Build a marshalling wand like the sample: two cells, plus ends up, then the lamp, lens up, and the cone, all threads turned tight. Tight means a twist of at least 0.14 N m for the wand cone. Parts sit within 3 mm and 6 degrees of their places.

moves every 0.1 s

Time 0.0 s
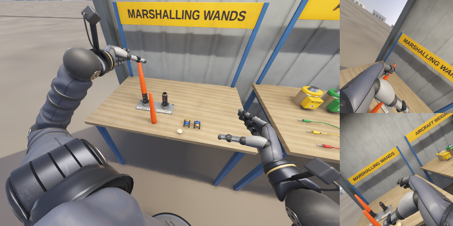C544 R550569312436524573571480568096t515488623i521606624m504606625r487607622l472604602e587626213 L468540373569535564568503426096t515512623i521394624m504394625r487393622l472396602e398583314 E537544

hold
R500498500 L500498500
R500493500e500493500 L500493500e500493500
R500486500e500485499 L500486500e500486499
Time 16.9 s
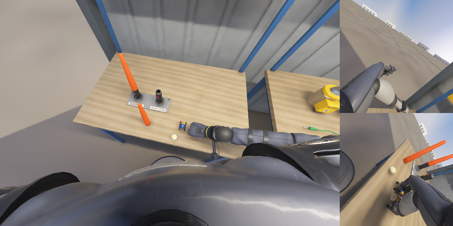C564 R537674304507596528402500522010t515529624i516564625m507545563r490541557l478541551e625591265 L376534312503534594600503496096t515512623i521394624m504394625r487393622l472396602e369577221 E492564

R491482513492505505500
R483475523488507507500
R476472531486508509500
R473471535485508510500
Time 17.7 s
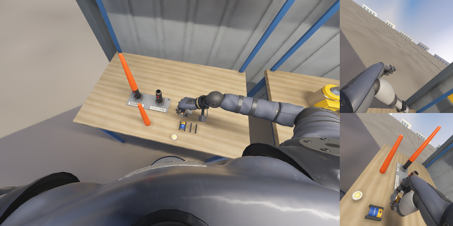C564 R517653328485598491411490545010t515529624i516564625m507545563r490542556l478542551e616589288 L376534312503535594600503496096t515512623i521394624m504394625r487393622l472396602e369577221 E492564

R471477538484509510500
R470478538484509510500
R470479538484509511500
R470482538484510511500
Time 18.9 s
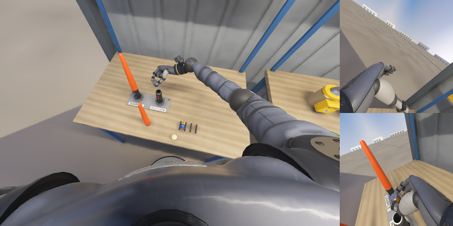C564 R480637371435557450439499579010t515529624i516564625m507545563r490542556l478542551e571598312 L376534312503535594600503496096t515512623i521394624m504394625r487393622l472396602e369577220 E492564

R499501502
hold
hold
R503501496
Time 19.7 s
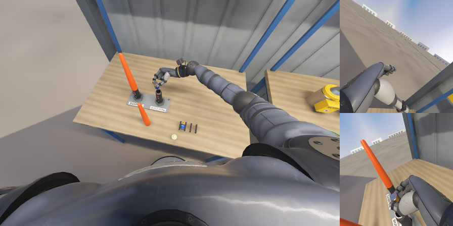C564 R483638367433555450440500580010t516529624i516564625m507545563r490543556l478542551e576599309 L376534312503535594600503496096t515512623i521394624m504394625r487393622l472396602e369577221 E492564

R507504489499500501500
R504506494
R501506498
R500505500
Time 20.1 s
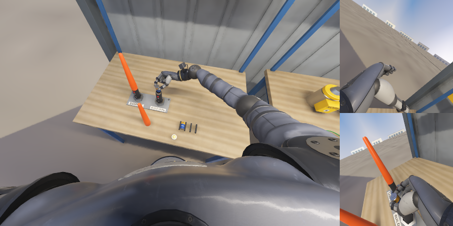C564 R484640364433554449440500580010t516529624i516564625m507545563r490543556l478542551e578601307 L376534312503534594600503496096t515512623i521394624m504394625r487393622l472396602e369577221 E492564

R499505500
R498504498
R498503497
R498503498499500501500
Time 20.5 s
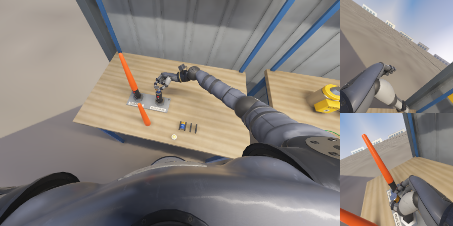C564 R484642363433554449440500580010t516529624i516564625m507545563r490543556l478542551e577602306 L376534312503535594600503496096t515512623i521394624m504394625r487393622l472396602e369577221 E492564

R499503500498500503500
R502503502496500506500
R504503504495500508500
R504503504494500507500
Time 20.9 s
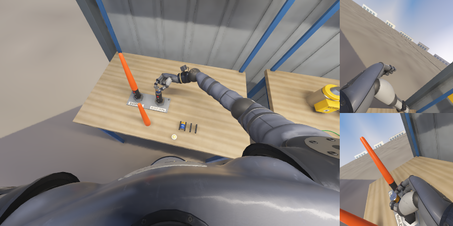C564 R484643364429546447440499580010t516529624i516564625m507545563r490543556l478542551e574604305 L376534312503535594600503496096t515512623i521394624m504394625r487393622l472396602e369577221 E492564

R503504503495500506500
R501502501497500504500
hold
hold
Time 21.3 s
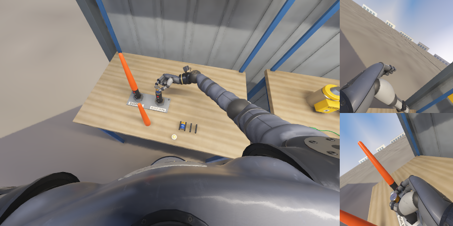C564 R485644364426538444440500580010t516529624i516564625m507545563r490543556l478542551e571605305 L376534312503535594600503496096t515512623i521394624m504394625r487393622l472396602e369577221 E492564

hold
R501503500
R501507500
R500509500
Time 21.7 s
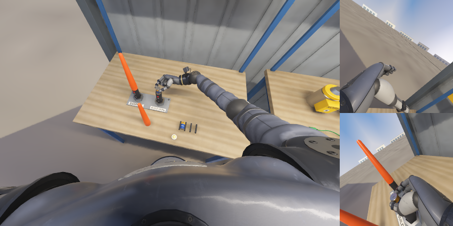C564 R485646364426539445440500580010t516529624i516564625m507545563r490543556l478542551e570605305 L376534312503535594600503496096t515512623i521394624m504394625r487393622l472396602e369577221 E492564

R499509500
R500507500
R500505500t502513496i501488496
Rt500504499i500496499
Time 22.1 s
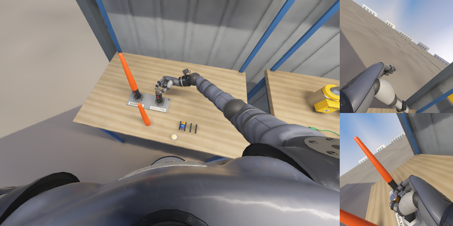C564 R485649364426538444440500580010t516529624i516565625m507545563r490543556l478542551e567606305 L376534312503535594600503496096t515512623i521394624m504394625r487393622l472396602e369577221 E492564

Rt500499500i500501500
Rt500498500i501502500
Rt500497500i501503500
Rt500496500i500504500
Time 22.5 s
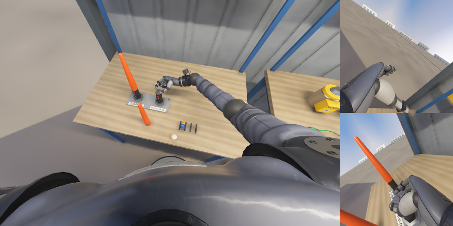C564 R485649365426539445440500580014t516527624i516567625m507545563r490543556l478542551e567606305 L376534312503535594600503496096t515512623i521394624m504394625r487393622l472396602e369577221 E492564

Rt500496500i500504500m500499505r500498504l501498504
Ri499503500m500498507r500499504l500499503
Rm500498507r500498507l501498506
Rm500500506l500499503
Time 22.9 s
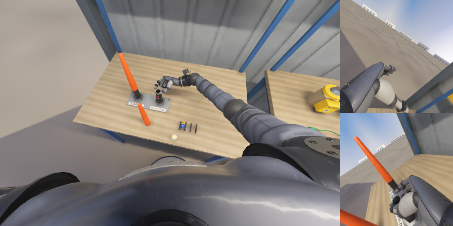C564 R485649365426539445440500580018t515523624i515571625m507543570r490541562l478540555e567606305 L376534312503535594600503496096t515512623i521394624m504394625r487393622l472396602e369577221 E492564

Rr500500503l500500503
R502498500501499499500m500501503r500500502l500500502
R505492498505497497500r500500502
R509487495510495494500
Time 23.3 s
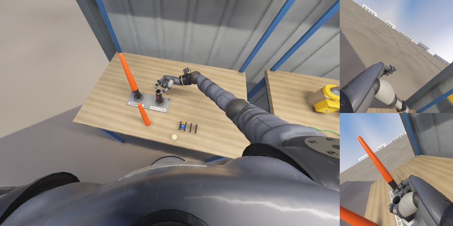C564 R486647364429544445438498578019t515523624i515571625m507543574r490541565l478540558e570605305 L376534312503535594600503496096t515512623i521394624m504394625r487393622l472396602e369577221 E492564

R514490486515492491500r500500502l500500501
R519497478518490488500e538492494
R521503473519490487500e540491491
R522506470520490488500t500501500i500499500l501499501e538492489
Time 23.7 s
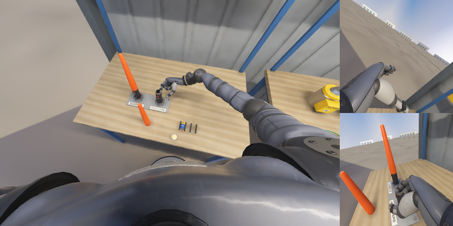C564 R495647355447569452426490567019t515523624i515571625m507544574r490541566l478540559e585602303 L376534312503534594600503496096t515512623i521394624m504394625r487393622l472396602e369577221 E492564

R522509468520489488500t500506499i500494499m500500499r500500499l501500500
R522511467520489487500t500501500i500499500m499500500r500499500l501500501
R522512466520489487500t500507499i500493499m500500499r500500499l500500499
R523513465519489488500t500499500i499500500m500500501r499500500l500500501
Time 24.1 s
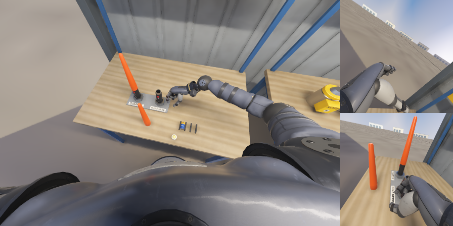C564 R506653341469590469415488550012t516528624i515567625m506543573r490540566l479539559e600598296 L376534312503534594600503496096t515512623i521394624m504394625r487393622l472396602e369577221 E492564

R523513464519490488500i499501500m500500501
R523513465520490487500
R523514465520489487500
R522515467519490487500r501500500
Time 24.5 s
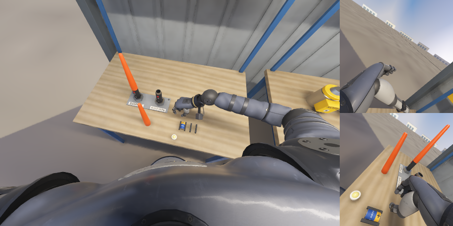C564 R517660326490599495406493533015t515525624i515569625m506543574r489540566l479539560e612594288 L376534312503534594600503496096t515512623i521394624m504394625r487393622l472396602e369577221 E492564

R519516472518491488500
R515516479515492490500
R509515487511494493500
R505512494508496495500
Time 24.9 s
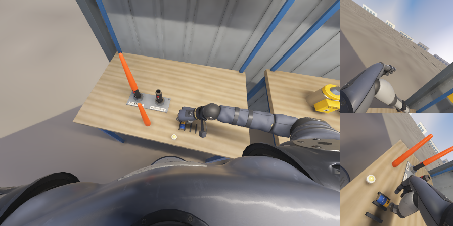C564 R523666319503599515403499523015t515525624i515569625m506543574r490540566l479539560e616595281 L376534312503534594600503496096t515512623i521394624m504394625r487393622l472396602e369577221 E492564

R502506498
R500502500501499499500
R500500501
hold
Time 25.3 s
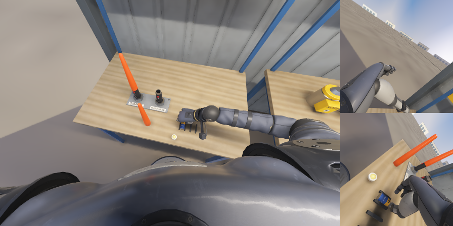C564 R523667319504598517402501521016t515525624i515569625m506543574r490540566l479539560e616596280 L376534312503535594600503496096t515512623i521394624m504394625r487393622l472396602e369577221 E492564

R500501500
R500505501
R500510503
R501517505
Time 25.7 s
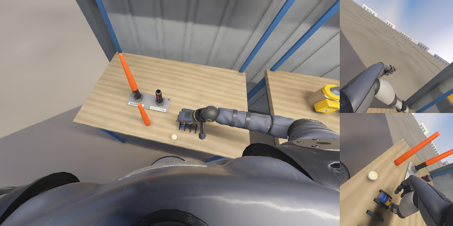C564 R523670320504598517402501521016t515525624i515569625m506543574r490540566l479539560e615596280 L376534312503535594600503496096t515512623i521394624m504394625r487393622l472396602e369577221 E492564

R501521506
R501520506
R500517505
R500511503
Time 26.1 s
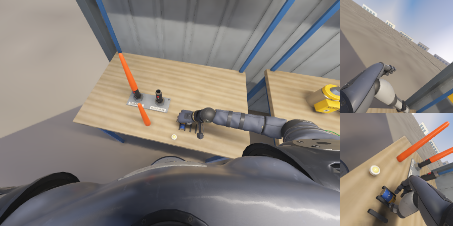C564 R523678322504599517402501521016t515525624i515569625m506544574r490540566l479539560e612599281 L376534312503535594600503496096t515512623i521394624m504394625r487393622l472396602e369577221 E492564

R500506501
hold
hold
Ri500499500
Rt499503500i500496500
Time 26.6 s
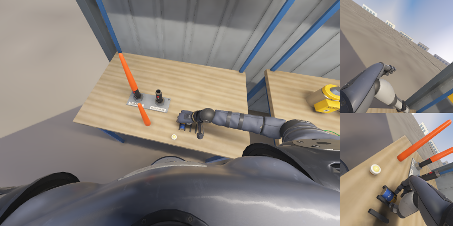C564 R523679322504598517402501521015t515525624i515568625m506543574r490540566l479539560e611600281 L376534312503535594600503496096t515512623i521394624m504394625r487393622l472396602e369577221 E492564

hold
Ri500496500
Rt500503500i500495500
R501500500t500502501
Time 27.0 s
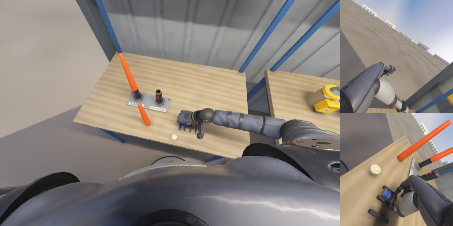C564 R523679322504598517402500521010t515529624i515564626m506543574r490540566l479539560e611600281 L376534312503535594600503496096t515512623i521394624m504394625r487393622l472396602e369577221 E492564

Rt500503501i500501500
Rt500501501i500502500
Rt501503499i501495499m500500499r500500499l500500499
Rt501504498i501492498m500500497r500500497l500500497
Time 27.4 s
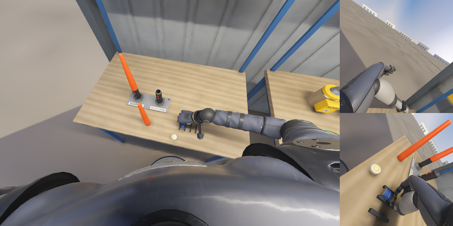C564 R523679322504598517402501521008t515530625i516563625m506544574r491540566l479539560e611600281 L376534312503534594600503496096t515512623i521394624m504394625r487393622l472396602e369577221 E492564

Rt501505498i501491498
R500500503i500493499m500500497r500500497l501500497
R501500507i501494499m500500497r499500497l501501498
R503500512i501495499m500500497l500500498
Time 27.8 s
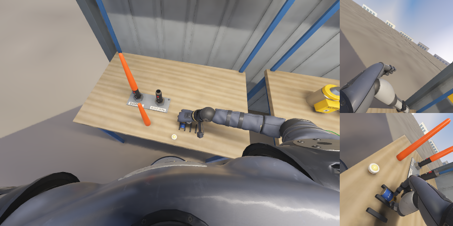C564 R524679325504598517402501521007t515530624i515561626m506544570r490540562l479540556e611599282 L376534312503534594600503496096t515512623i521394624m504394625r487393622l472396602e369577221 E492564

R504500514t500506499m500500497r500501498l500500498
R503501513
R502501511t500505499m500500498r500501499l500501499
R502500507t500502499i500498499m500500499
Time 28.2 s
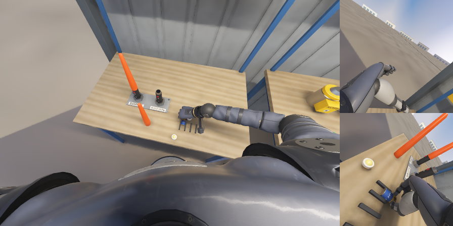C564 R525679330504598517402500521007t515530624i516561626m507544567r490541560l478540554e611598285 L376534312503534594600503496096t515512623i521394624m504394625r487393622l472396602e369577221 E492564

Rt500499500i500501500m500500501r500499501l500500501
Rt500498500i500502500r500499501
Rt500497500i500503500
Rt500496500i499504500
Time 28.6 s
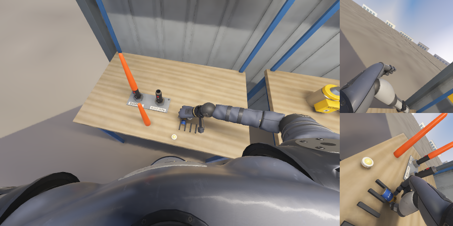C564 R525679330504598517402501521011t515528624i516564626m507544568r490540561l478540555e611598285 L376534312503535594600503496096t515512623i521394624m504394625r487393622l472396602e369577221 E492564

Rt500495500i499508500m500500502r500500502l500500501
Rt500497500i499506500m500499503l501499502
Rm500499503r500500503l501499503
R500500500500500501500m500500502
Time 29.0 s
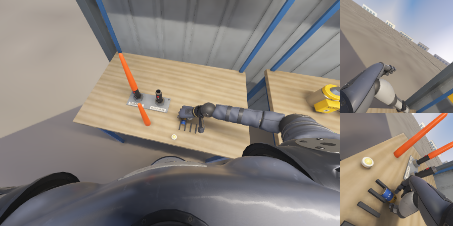C564 R525679330504598517402500521017t515524624i515570626m507543571r490540564l479539558e611598285 L376534312503535594600503496096t515512623i521394624m504394625r487393622l472396602e369577221 E492564

Rm500500502r500500502l500500502
R500502499i500499500m500500502r500500502
R499505498i500499500
R499506498m500501502
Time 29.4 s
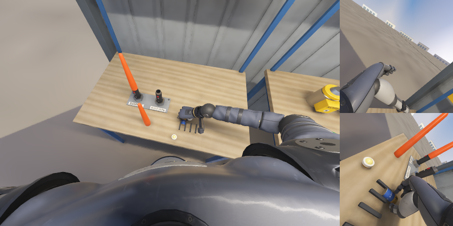C564 R525681329503599517402500521017t515524624i515570626m507543573r490540566l479539559e610598285 L376534312503535594600503496096t515512623i521394624m504394625r487393622l472396602e369577221 E492564

R500506499
hold
R500501500
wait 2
R501500501
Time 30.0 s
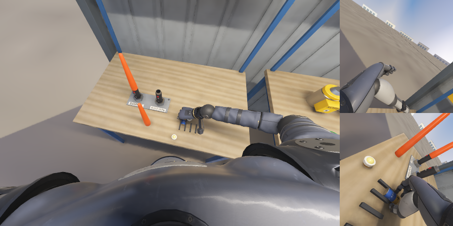C564 R525682329503599517402500521018t515524624i515570626m507544575r490540566l479539559e610599285 L376534312503535594600503496096t515512623i521394624m504394625r487393622l472396602e369577221 E492564

Rt500503500i500495500
R501500501t500504500i500494500
Rt500504500i500494500
Rt500504500i501494500
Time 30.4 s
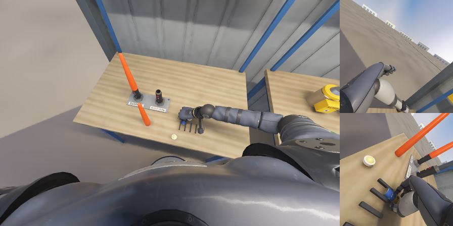C564 R525682330503599517402500521013t515527624i515565626m507544575r490540566l479539559e610599285 L376534312503535594600503496096t515512623i521394624m504394625r487393622l472396602e369577221 E492564

Rt500502500i501495499
Rt501509498i502489497m500500497r500500498l500500499
Rt501515495i502484494r500500497l501500497
Rt501517495i502484494m500500497
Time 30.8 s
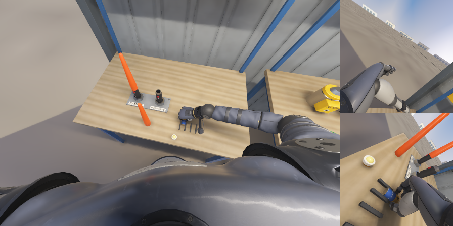C564 R525682330503599517402500521011t515528624i515563625m507544572r490540564l479539557e610599285 L376534312503535594600503496096t515512623i521394624m504394625r487393622l472396602e369577221 E492564

Rt501518495i503482494m500500497r500500497l501501497
R500497500m500500497r500500497l501501497
R500493500m500500497
R500488500m500500497r500500497l500500498
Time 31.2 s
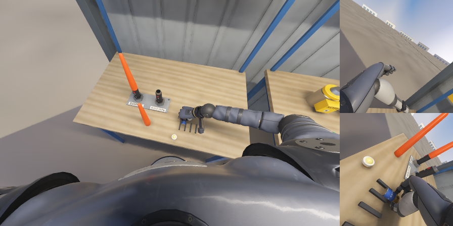C564 R525680330504599517402500522010t515528624i516563625m507544569r491540560l479540554e610598285 L376534312503535594600503496096t515512623i521394624m504394625r487393622l472396602e369577221 E492564

R500486500
R500487500m500500497r500501497l500500498
R500489499
R500493500t502518495m500500497l500501499
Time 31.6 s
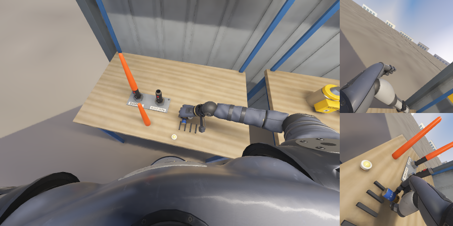C564 R525675329503599517402500521010t515528624i516563626m507544565r491541557l479540552e612596285 L376534312503535594600503496096t515512623i521394624m504394625r487393622l472396602e369577221 E492564

Ri502483494m500500497r499501499l500501499
hold
hold
R497491502506498500500m500501499r500501499l500501499
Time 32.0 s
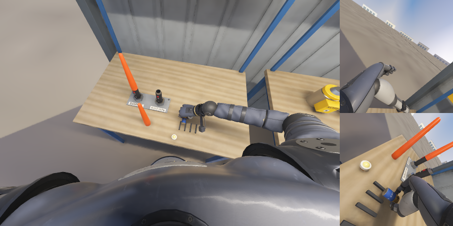C564 R525674330503598518402500521010t515528624i515563625m507544563r490542557l479541551e612596285 L376534312503535594600503496096t515512623i521394624m504394625r487393622l472396602e369577221 E492564

R492481505513496500500
R484475510520493501500
R477472516524491502500
R472472519526490502500
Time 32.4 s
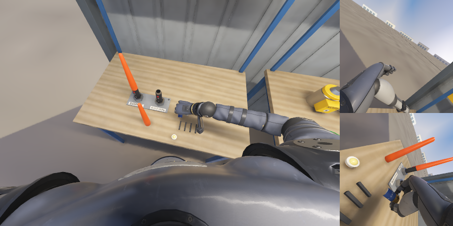C564 R517663337498588547401493509011t515528624i515563625m507545562r490542556l478542551e612598282 L376534312503534594600503496096t515512623i521394624m504394625r487393622l472396602e369577221 E492564

R471474521527490502500
R470475522527490502500
R470476522527490502500
R471476522527490502500
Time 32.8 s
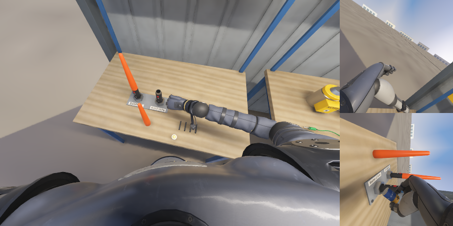C564 R505653346488566574401491493011t515528624i515563625m507545562r490542556l478542551e605605281 L376534312503535594600503496096t515512623i521394624m504394625r487393622l472396602e369577221 E492564

R471477522527490503500
R471479523527490503500
R472480523526490502500
R474483523525491502500
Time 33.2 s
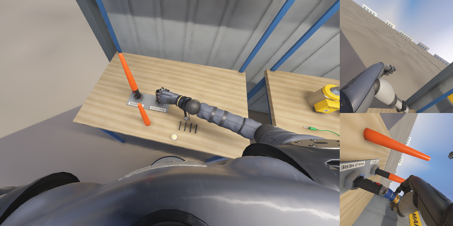C564 R491640358472527592404495472011t515528624i515563625m507545562r490542556l478542551e596612281 L376534312503535594600503496096t515512623i521394624m504394625r487393622l472396602e369577221 E492564

R478487521523491503500
R483495515517493502500
R489499511512495501500
R495501505506498501500
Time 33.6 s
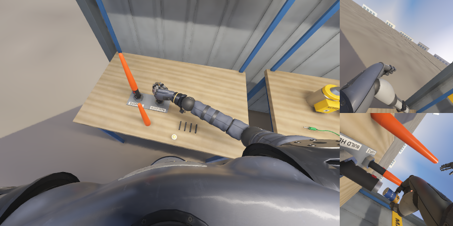C564 R484638364463506593407500463011t515528624i515563625m507545562r490542556l478542551e585618281 L376534312503535594600503496096t515512623i521394624m504394625r487393622l472396602e369577221 E492564

R499500501
R500500500
hold
hold
R501503499501499501500
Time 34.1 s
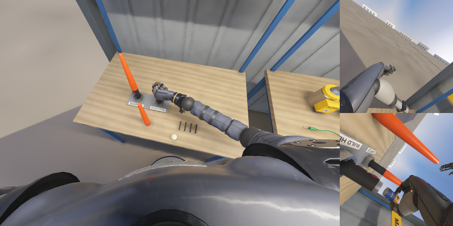C564 R483638365463504593407500463011t515528624i515563625m507545562r490542556l478542551e584618280 L376534312503535594600503496096t515512623i521394624m504394625r487393622l472396602e369577221 E492564

R502506498502499501500
R502506498
R501505499501500500500
R500506500
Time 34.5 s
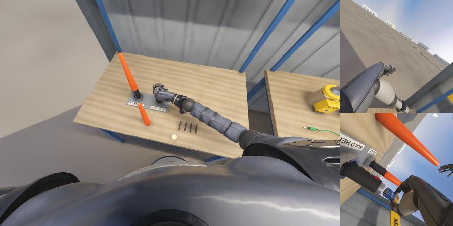C564 R484640364462502593407500462011t515528624i515563625m507545562r490542556l478542551e583620278 L376534312503535594600503496096t515512623i521394624m504394625r487393622l472396602e369577221 E492564

R500506500
R499504502
R499503503
R499502503502500501500
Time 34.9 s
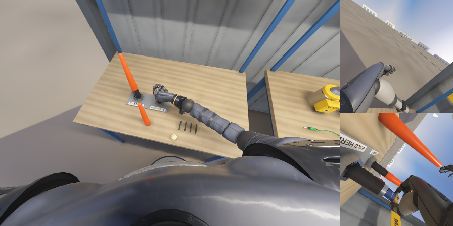C564 R483642365462502593407500462011t515528624i515563625m507545562r490542556l478542551e581620278 L376534312503535594600503496096t515512623i521394624m504394625r487393622l472396602e369577221 E492564

R500503501504500501500
R500503498506500502500
R501503496508500504500
R502504495509500504500
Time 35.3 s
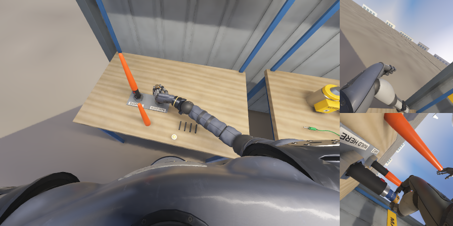C564 R484643364462493592407500462011t515528624i515563625m507545562r490542556l478542551e577623273 L376534312503535594600503496096t515512623i521394624m504394625r487393622l472396602e369577221 E492564

R501504496508500503500
R501502498
hold
R500500500
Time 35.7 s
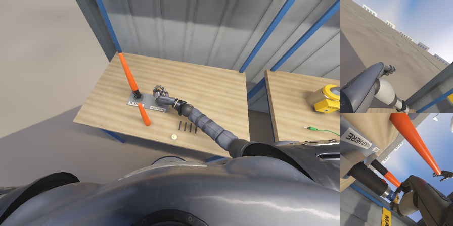C564 R484644363462485591407500462011t515528624i515563625m507545562r490542556l478542551e574625270 L376534312503535594600503496096t515512623i521394624m504394625r487393622l472396602e369577221 E492564

hold
R500501500
R500504500
R500507500
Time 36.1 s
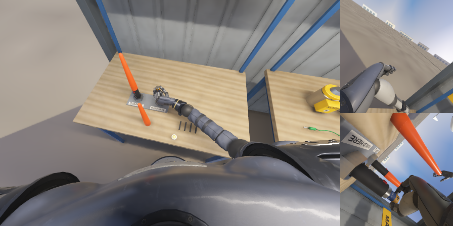C564 R484645363463485592407500462011t515528624i515563625m507545562r490542556l478542551e573625270 L376534312503535594600503496096t515512623i521394624m504394625r487393622l472396602e369577221 E492564

R500509500
R500510500
R500508500
R500505500t502514496i502487496r500501500
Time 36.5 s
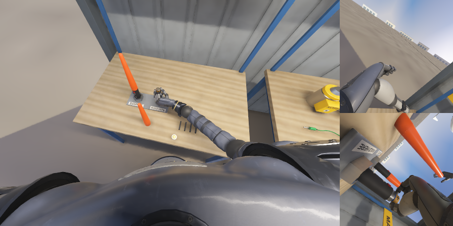C564 R484649363463485592407500462011t515528624i515563625m507545562r490542556l478542551e571626270 L376534312503535594600503496096t515512623i521394624m504394625r487393622l472396602e369577221 E492564

R500502500t501505499i501496499r500501500
Rt500499500i500501500r500499500
Rt500498500i500502500r500499500
Rt500497500i500503500
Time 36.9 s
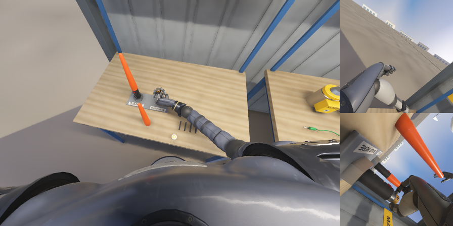C564 R484649363463485592407500462014t516526624i515565626m507545562r490542556l478542551e570626270 L376534312503535594600503496096t515512623i521394624m504394625r487393622l472396602e369577221 E492564

Rt500496500i500504500
Rt500496500i500506500m500499505r500500503l500499503
Rt500498500m500498507r500499504
Rm499499508r500499507l501498506
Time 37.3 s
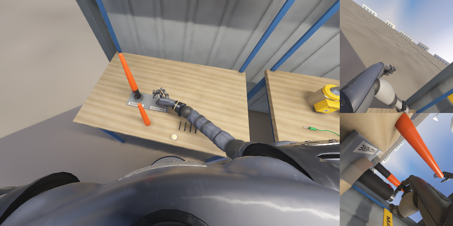C564 R484649363463485592407500462020t515522624i515571626m507543568r490541559l478541553e571626270 L376534312503535594600503496096t515512623i521394624m504394625r487393622l472396602e369577221 E492564

Rm499500506l500499503
Rm499500505r500499504
R502498497498500499500t500495500i500505500m500500502r500500502l500500502
R505492488493500497500m500500502r500500502
